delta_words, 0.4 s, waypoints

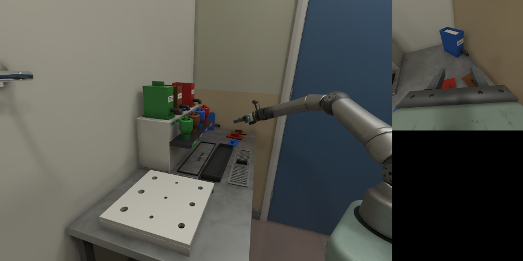R 293 322 1226, -70 40 59, 63 -2 77, 62. Base. Camera 437, 1 31 95, 100 -3 0

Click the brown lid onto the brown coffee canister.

R right 48 down 58 away 47 tipnear 5 cw 8 tipright 3
